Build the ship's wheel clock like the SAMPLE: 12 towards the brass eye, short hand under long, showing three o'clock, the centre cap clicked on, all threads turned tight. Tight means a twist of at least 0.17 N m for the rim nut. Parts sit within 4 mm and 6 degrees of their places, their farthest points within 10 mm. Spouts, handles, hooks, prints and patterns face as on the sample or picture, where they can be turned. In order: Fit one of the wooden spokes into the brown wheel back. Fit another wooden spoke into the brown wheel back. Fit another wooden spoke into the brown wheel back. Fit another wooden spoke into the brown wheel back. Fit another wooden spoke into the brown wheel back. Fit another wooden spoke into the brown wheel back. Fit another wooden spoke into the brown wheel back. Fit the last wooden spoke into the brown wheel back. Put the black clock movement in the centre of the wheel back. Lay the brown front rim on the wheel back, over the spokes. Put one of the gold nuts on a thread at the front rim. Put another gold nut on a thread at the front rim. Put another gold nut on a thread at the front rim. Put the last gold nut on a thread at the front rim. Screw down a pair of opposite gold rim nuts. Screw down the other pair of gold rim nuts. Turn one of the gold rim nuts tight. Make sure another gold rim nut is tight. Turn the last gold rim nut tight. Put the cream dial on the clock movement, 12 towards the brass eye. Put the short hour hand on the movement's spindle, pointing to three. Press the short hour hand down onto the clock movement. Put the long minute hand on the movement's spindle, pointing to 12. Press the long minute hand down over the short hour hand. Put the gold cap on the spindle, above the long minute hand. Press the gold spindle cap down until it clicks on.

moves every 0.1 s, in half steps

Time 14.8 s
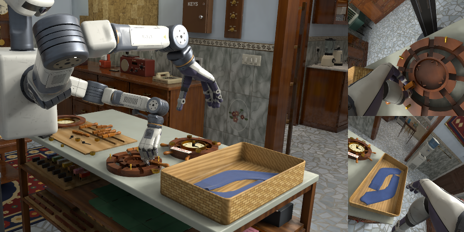C515 R519560527500600500584500555096t515488623i521606624m504606625r487607622l472604602e442513453 L480639613516596524543472586002t515465624i516440625m507455563r490457555l478458551e417581660

L497506495497500503500
L498502499485500509500
L502502504472500513500
L504506508463500517500
L504508508466500516500
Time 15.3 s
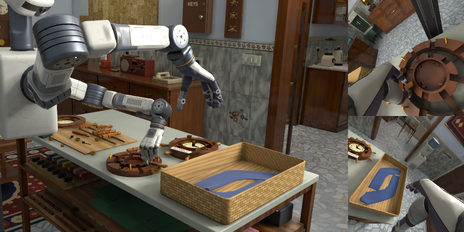C515 R519560527500600500584500555096t515488623i521606624m504606625r487607622l472604602e442513452 L480641612507600505545493589002t515465624i516441625m507455563r490457555l478458551e416584658

L503512505477500512500
L502514504
L502512501
L500506500
hold
hold
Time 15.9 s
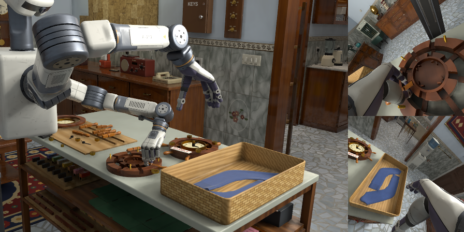C515 R519560527500600500584500555096t515488623i521606624m504606625r487607622l472604602e442513453 L480643613503600498545501589002t515465624i516441625m507455563r490457555l478458551e417586656

hold
L500502500500500500500t500495498i501505498
Lt499500500i500501500
Lt500502500i500498500
Lt500504500i499496500
Lt500506500i499494500m500500502r500501502l500501501
Lt500506500m500503504r500504504l501503503
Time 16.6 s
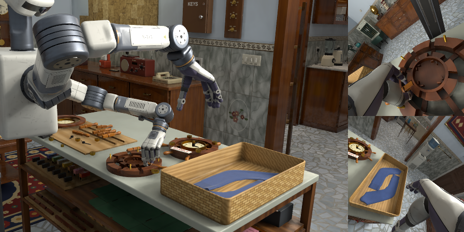C515 R519560527500600500584500555096t515488623i521606624m504606625r487607622l472604602e442513452 L480643613503600498545501589011t515470624i515435625m507455564r490458557l478459551e417586656

Lm500500505r500501505l500501504
Lt500501500m500500504r500501503l500501503
L500490500m499498505r500499505l501501505
L500472500m499500506
L492450514500492500500t500502500i500499500l501500504e490480535
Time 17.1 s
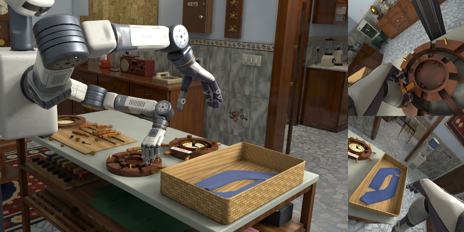C515 R519560527500600500584500555096t515488623i521606624m504606625r487607622l472604602e442513452 L480639613503600498545501589014t515473624i515433625m506456572r490459564l479461558e417585656

L477430535500478500500m500501503r500500502e468478569
L459432567500466500500l500500501e435486597
L439454595499458502500m500500501r500501501e408498608
L426484610500456503500r500501501e389506603
L424496616500456503500e378504594
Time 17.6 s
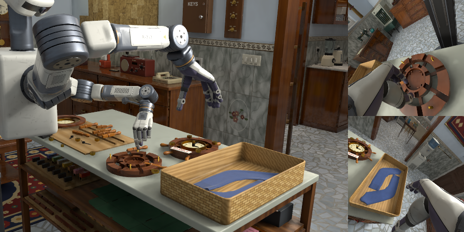C515 R519560527500600500583500555096t515488623i521606624m504606625r487607622l472604602e442513452 L467628633503600499515500599016t515474624i515432625m506457574r490460566l479461560e399583678

L427500613499456502500
L426500615500456503500
L423500615500456503500
L424500616500456503500
L423502618499454502500e375476538
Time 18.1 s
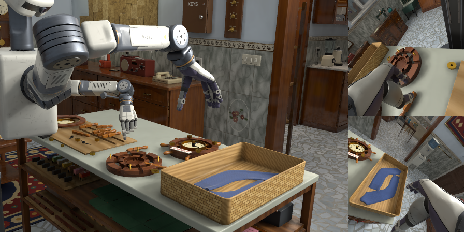C515 R519560527500600500584500555096t515488623i521606624m504606625r487607622l472604602e442513452 L447628661502600500476500597016t515474624i515432625m506457574r490460566l479461560e367582694

L426502615499456502500e382470528
L426500615502456501500e387468519
L426500615500456503500e394468510
L427498613500456503500
L428502609499458502500
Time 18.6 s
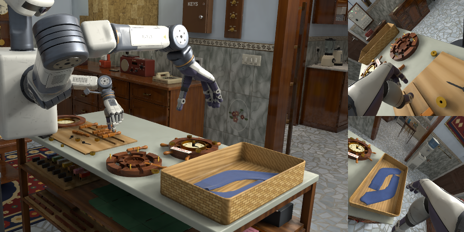C515 R519560527500600500584500555096t515488623i521606624m504606625r487607622l472604602e442513452 L428628689500600500442500581016t515474624i515432625m506457574r490460566l479461560e339574698

L441506589500464500500
L462514560500474500500
L482516529502486501500
hold
L500504503
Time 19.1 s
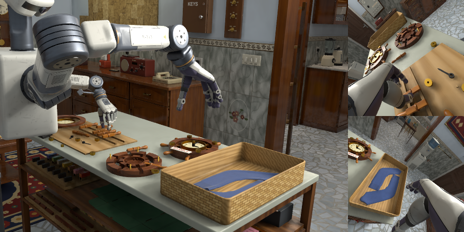C515 R519560527500600500584500555096t515488623i521606624m504606625r487607622l472604602e442513452 L420631700500600500429500571016t515474624i515432625m506457574r490460566l479461560e329570697

hold
L500500500
L500500500
L500510500
L503522500
L503538500498500499500
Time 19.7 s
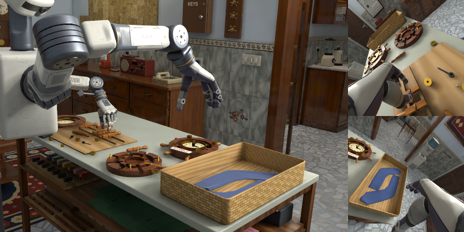C515 R519560526500600500584500555096t515488623i521606624m504606625r487607622l472604602e442513453 L421632700500600500429500571016t515474624i515432625m506457574r490460566l479461560e330571696

L500546500t500495500i500506500
L500542500
L500528500i500506500
L500514500t500496500i501506500
Li501506500
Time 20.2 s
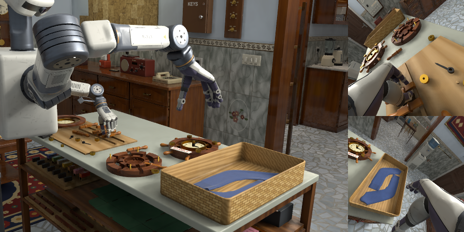C515 R519560527500600500584500555096t515488623i521606624m504606625r487607622l472604602e442513452 L421641700500600500429501571007t515469624i515439626m506457574r490460566l479461560e331575696

Lt500496500i501506500
Lt500499500i500502500
Lt501495499i501505498m500500499r500500499l500500499
Lt501491497i502510496m500500497r500500497l501500497
Lt501488496i502511495
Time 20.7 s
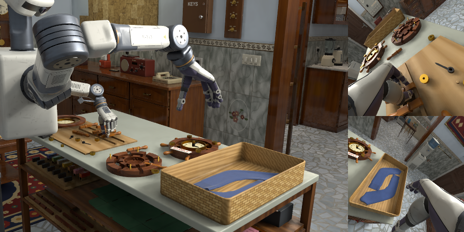C515 R519560527500600500584500555096t515488623i521606624m504606625r487607622l472604602e442513452 L421641700500600500429501571003t515467624i516443626m506456573r490460565l479461559e331575696

L500492500i501510496m500500497r500500497l501499497
L500478500i501511497m500500497r500500497l501500497
L508458491m500500497r500500497l500500498
L521438474500506500500i502512496m500500497r500500497l500500498e509480508
L540440447500512500500
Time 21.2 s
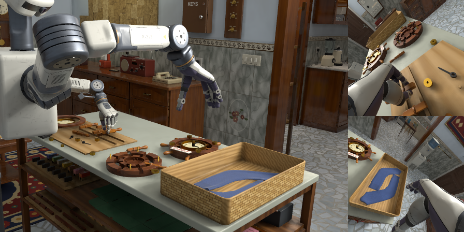C515 R519560527500600500584500555096t515488623i521606624m504606625r487607622l472604602e442513453 L422633698501600500430501572003t515467624i516443626m506456568r490460560l479461554e331572697

L560460422500514500500m500500497r500499497l500499498
L573482403500516500500
L580494398500516497500m500500497l500499498
L578498396500516497500m500500497r499499499
L577500398498516499500e587522493
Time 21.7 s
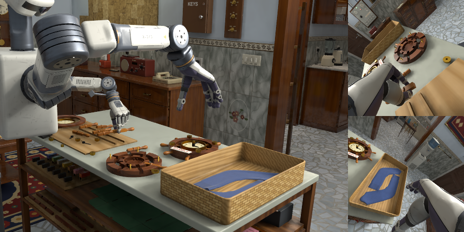C515 R519560527500600500584500555096t515488623i521606624m504606625r487607622l472604602e442513453 L440628676501600500440501580003t515467624i516443626m506456564r490459557l478459552e347577697

L577500398498516499500
L578500401500516497500m500499499r500499499l500499499
L576502399500516497500
L577500398500516497500
L576500399501516498500
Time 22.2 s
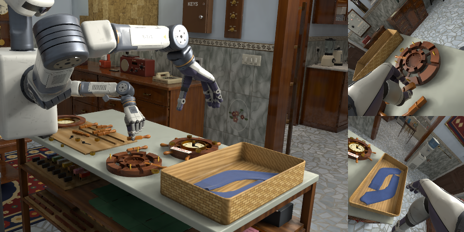C515 R519560527500600500584500555096t515488623i521606624m504606625r487607622l472604602e442513453 L460628651502600499452502588003t515467624i516443626m506455562r490458556l478458551e371583692

L577498398500516497500e606508455
L576500402500516497500e600502449
L571502408498514499500
L557508426498512499500
L532518457501508498500
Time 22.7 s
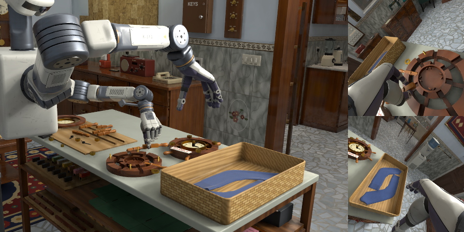C515 R519561526500600500584500555096t515488623i521606624m504606625r487607622l472604602e442513453 L478629628503600498464503593003t515467624i516443626m506455562r490458556l478458551e395585680

L514520480501506498500
L504514495
hold
L499500502
hold
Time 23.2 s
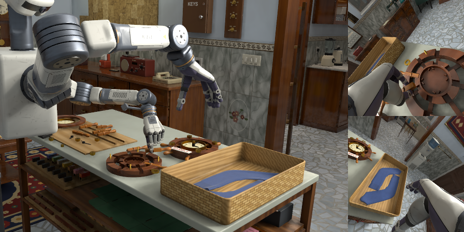C515 R519560527500600500584500555096t515488623i521606624m504606625r487607622l472604602e442513452 L480631626503600499467502594003t515467624i516443626m506455562r490458556l478458551e397586677

L500500500
L501504498504500501500
L501506498510498503500
L503510497519498505500
L502516494525498507500
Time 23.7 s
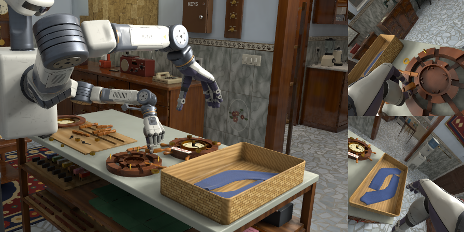C515 R519560527500600500584500555096t515488623i521606624m504606625r487607622l472604602e442513452 L480633626501600505466495594003t515467624i516443626m506455562r490458556l478458551e399585677

L502520494529498508500
L501520496528498510500
L501516498521498506500
L501516498513498503500
L501516498506500502500
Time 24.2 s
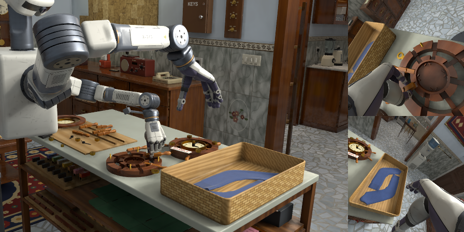C515 R519560526500600500584500555096t515488623i521606624m504606625r487607622l472604602e442513452 L481637626495597525465475590003t515467624i516443626m506455562r490458556l478458551e405581673

L501516496
L502512494
L502506494497500497500
L500502500484500495500
L496502505469500491500
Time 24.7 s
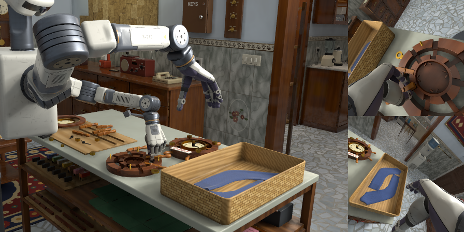C515 R519560526500600500584500555096t515488623i521606624m504606625r487607622l472604602e442513452 L481640624496597522465478591004t515467624i516443625m506455562r490458556l478458551e405583672

L495506509462500487500e456532523
L497508510464500487500
L499512507476500491500
L500516503488500496500
L499512502
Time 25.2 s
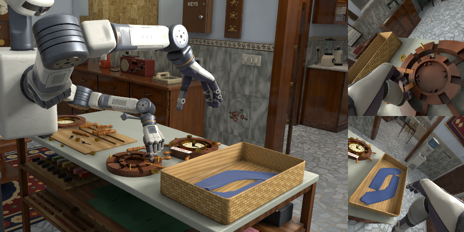C515 R519560527500600500584500555096t515488623i521606624m504606625r487607622l472604602e442513452 L481642625504600498465503593004t515467624i516443625m506455562r490458556l478458551e396590675

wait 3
Lt501494498i501506498
L500500500t500501500i500501500
Lt500502500i500498500
Lt500504500i500496500
Lt500506500i499491499m500500502r500501502l500501501
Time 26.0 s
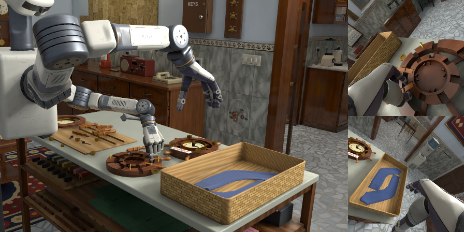C515 R519560526500600500584500555096t515488623i521606624m504606625r487607622l472604602e442513452 L481643625504600498465504593007t515470624i516441626m506455562r490458556l478458551e396591676

Lm500503504r500503503l501502505
Lt500501500i499495500m500500505r500501506l500501504
Li500499500m500502506r500501504l501502504
L500490500m500500507r500500503l501501504
L500474500i500501500r500500502l501501504
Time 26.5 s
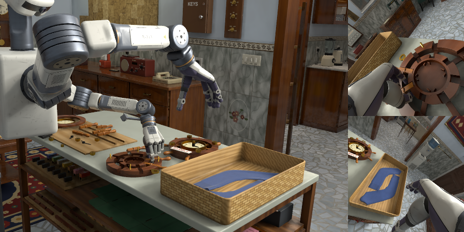C515 R519560527500600500584500555096t515488623i521606624m504606625r487607622l472604602e442513452 L481642625504600498465504593013t515473624i515433625m506458570r490460562l479461557e396590676

L492450514500496500500t500502500i500499500m500499504r500500502
L474430533502492501500r500500502
L451432564502488501500i500499500r500500502
L430458587500488503500r500500502
L419484604500486503500e399482562
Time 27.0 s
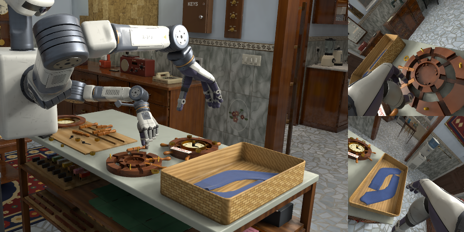C515 R519560526500600500584500555096t515488623i521606624m504606625r487607622l472604602e442513452 L472629636504600499458503591016t515475624i515432625m507457574r490460565l479461559e386585685

L414498610500486503500e391482556
L415500609499486502500e388480546
L415500606499486502500
L416500607500484503500
L413502607500484503500
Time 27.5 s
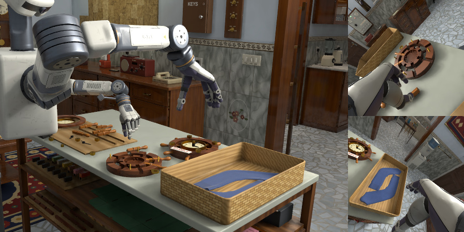C515 R519560526500600500584500555096t515488623i521606624m504606625r487607622l472604602e442513452 L450628663503600499447502585016t515475624i515432625m507457574r490460566l479461559e358580696

L414500610500486503500
L416500607500486503500
L415500609500486503500e417464505
L414502610500484503500e422462501
L416500607500486503500e430464498
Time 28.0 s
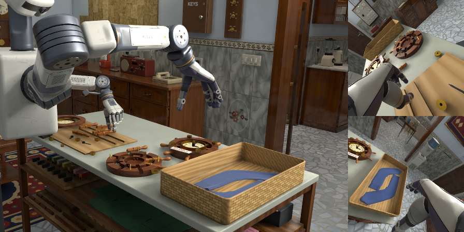C515 R519560527500600500584500555096t515488623i521606624m504606625r487607622l472604602e442513452 L428628690501600500436501577016t515475624i515432625m507457574r490460566l479461559e335572697

L421500601500486503500e443470495
L434506585500488503500
L458514556502492501500
L479518526502496501500
L494510508
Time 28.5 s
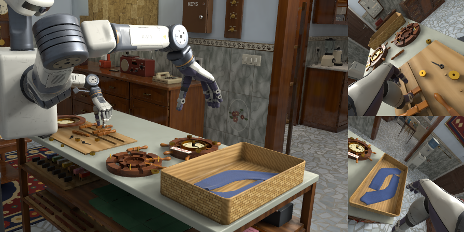C515 R519560527500600500584500555096t515488623i521606624m504606625r487607622l472604602e442513452 L413630707500600500430500571016t515475624i515432625m507457574r490460566l479461559e326568696

hold
L500500500
hold
L500502500
L502510501
L503522500
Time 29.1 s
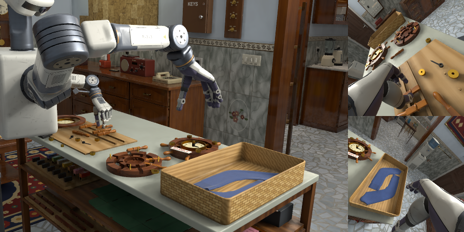C515 R519560527500600500584500555096t515488623i521606624m504606625r487607622l472604602e442513452 L413631708500600500429500571016t515475624i515432625m507457574r490460566l479461559e326568696

L503536500500498500500
L501546498t500496500i500504500
L500542500
L499530502i500504500
Lt500497500i500504500
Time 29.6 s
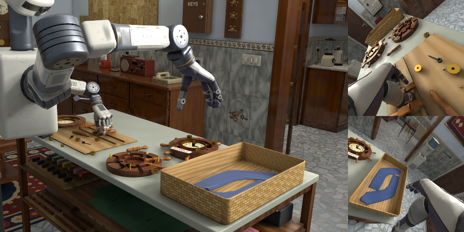C515 R519560527500600500584500555096t515488623i521606624m504606625r487607622l472604602e442513452 L413640708500600500429500570010t515471624i515435625m507457574r490460566l479461559e327572696

L500504500t500497500i500504500
Li500505500
Lt500497500i500505500
Lt500497500i501505500
Lt500501500i500502500
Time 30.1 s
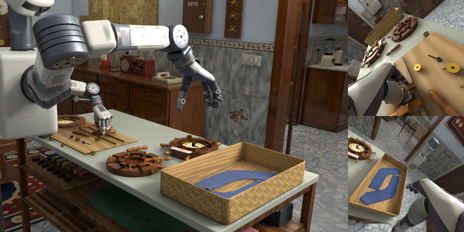C515 R519560527500600500584500555096t515488623i521606624m504606625r487607622l472604602e442513452 L413641708500600500429500570004t515468624i516441626m507457574r490460566l479461559e327572696

Lt501497499i501505498m500500499
L500492500t501492498i502508497m500500497r500500497l500499498
L500476500t501488497i502510496l501500497
L511454486500498500500m500500497r500500497l501500497
L529434464498494499500t501489497i501510497m500500497r500500497l501500498
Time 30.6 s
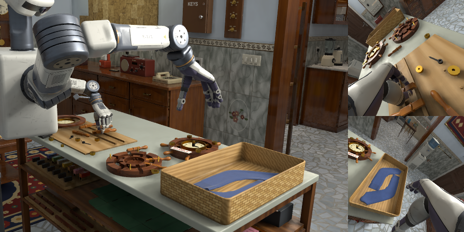C515 R519560527500600500584500555096t515488623i521606624m504606625r487607622l472604602e442513452 L414636707500600500428500570003t515467624i517443625m507456571r490460563l479461557e327570696

L550440435498490499500m500500497r500500497l500500498
L569462412501488498500m500500497r500500497l500500498e521498506
L584486393501486498500
L586496390500486497500m500500497r500499497l500499498
L586500387498486499500
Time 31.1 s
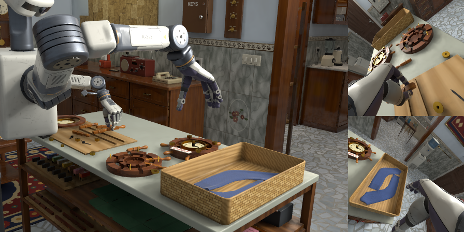C515 R519560526500600500584500555096t515488623i521606624m504606625r487607622l472604602e442513453 L431628686501600501422501562003t515467624i516443625m507456567r490460559l479461554e333572697

L585500389500486497500m500500497l500499498
L585500389500486497500
L584500390500486497500m500499498r500499499l500499499e589530492
L584500390501486498500e598528487
L584498393501486498500e602530479
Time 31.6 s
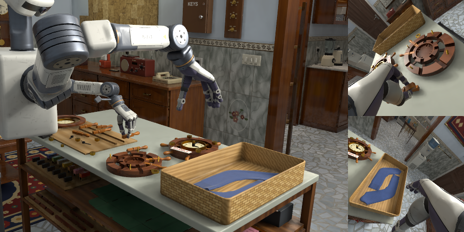C515 R519560527500600500584500555096t515488623i521606624m504606625r487607622l472604602e442513453 L453628659502600501415501553003t515467624i516443625m507455563r490459557l478459551e354580696

L582500392500486497500r499499499l500499499e608534469
L580500395500486497500
L563508415500488497500
L541518446
L517522475500496500500
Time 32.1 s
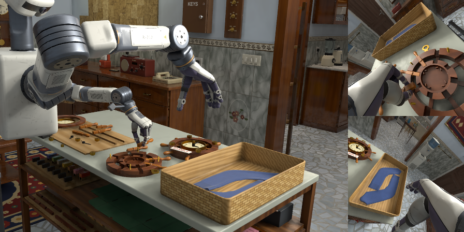C515 R519561526500600500584500555096t515488623i521606624m504606625r487607622l472604602e442513453 L471630636503600501410502544004t515467624i516443625m507455563r490458556l478458551e377587688

L505514494
hold
hold
hold
L501502498503500503500
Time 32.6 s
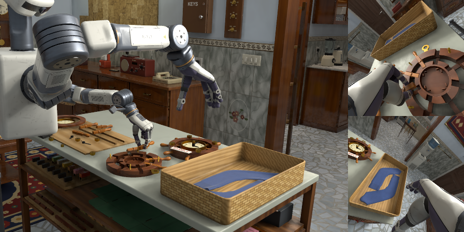C515 R519560527500600500584500555096t515488623i521606624m504606625r487607622l472604602e442513452 L471631635503600501410502543004t515467624i516443625m507455563r490458556l478458551e378588688

L503506500505500509500
L506512499509500518500
L507518498514498524500
L508520496514498527500
L505520497514498527500
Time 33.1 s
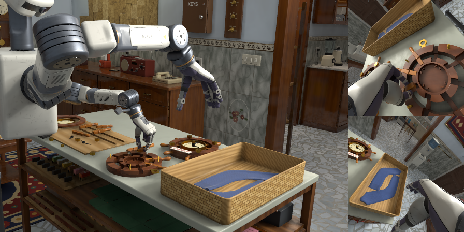C515 R519560527500600500584500555096t515488623i521606624m504606625r487607622l472604602e442513453 L472635635488599509410485542004t515467624i516443625m507455563r490458556l478458551e386587684

L504518498511500522500
L503516500507500513500
L502516501
L503516500
L503512497
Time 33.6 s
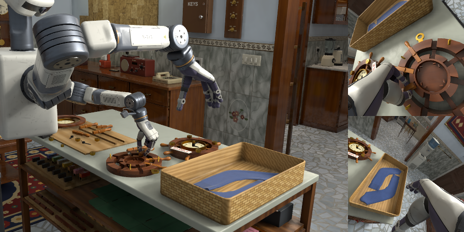C515 R519560527500600500584500555096t515488623i521606624m504606625r487607622l472604602e442513453 L472639635477596514413473541004t515467624i516443625m507455563r490458556l478458551e392586681

L505506497498500496500
L503502500493500484500
L496502502487500472500
L491504505482500465500
L491508505482500465500
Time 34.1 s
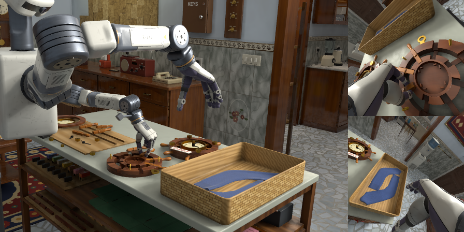C515 R519561526500600500584500555096t515488623i521606624m504606625r487607622l472604602e442513452 L473640635490599509410487542004t515467624i516443625m507455563r490458556l478458551e384590684

L493512505489500476500
L496516502
hold
L498506499
L498502499498500499500
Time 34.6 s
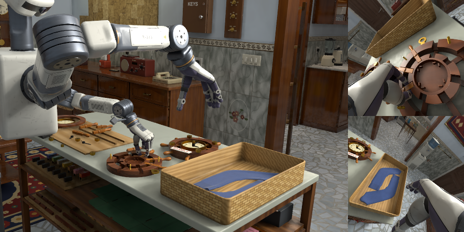C515 R519560526500600500584500555096t515488623i521606624m504606625r487607622l472604602e442513452 L472642635504600503409502542003t515467624i516443626m507455563r490458556l478458551e377593685

Le500494503
hold
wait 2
Lt501495498i501505498
Lt501500500i500501500
Lt500502500i500498500
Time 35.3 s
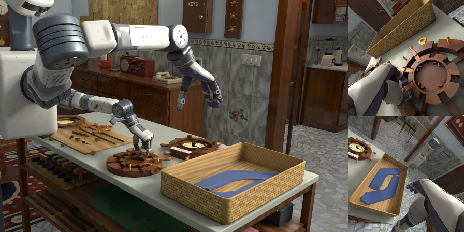C515 R519560526500600500584500555096t515488623i521606624m504606625r487607622l472604602e442513452 L472642635504600502409503542004t516468624i516442626m507455563r490458556l478458551e377592685

Lt500504500i500496500
L502500501t499507500i499492499m500500502r500501502l500501501
Lt500505500m500501505r500502506l501503503
Lt500501500m500501504r500500505l500501504
Lm500502505r500500503l500501503
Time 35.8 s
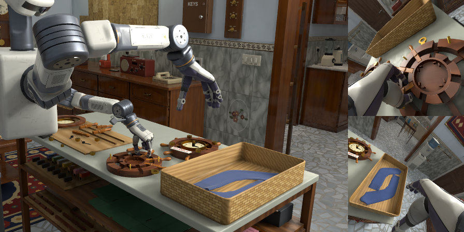C515 R519560527500600500584500555096t515488623i521606624m504606625r487607622l472604602e442513452 L472643635504600502409503542014t515474624i515434625m507456567r490459561l478460554e377593685

L500490500m500502504r500500502l501501505
L500474500m500501504r500500502
L491452511500502500500t500502500i500498500r500500502l501500504
L475430531500506503500r500500502l500500502
L451432561500510503500m499499502r500500502
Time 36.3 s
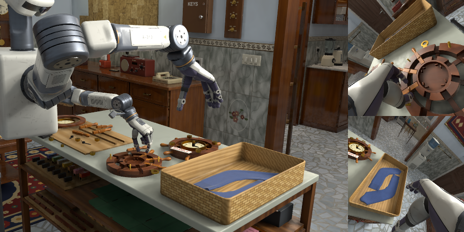C515 R519561526500600500584500555096t515488623i521606624m504606625r487607622l472604602e442513452 L470634638504600502410503544015t515474624i515432625m507458572r490459564l479461559e375588688

L431456586499512502500r500500502
L418484601499512502500
L416494607499512502500m500499501
L415500606499512502500
L415500606500512503500
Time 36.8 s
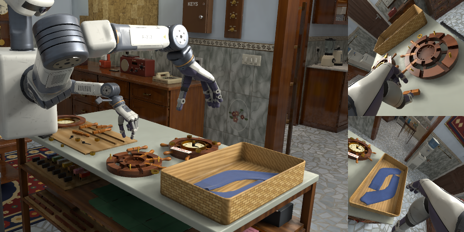C515 R519560527500600500583500555096t515488623i521606624m504606625r487607622l472604602e442513452 L451628661503600501415502553016t515475624i515431625m506457574r490459566l478461560e351579697

L415502606500514503500
L417500606500514503500
L415502609499512502500
L416500607499512502500
L415500606500514503500e448466497
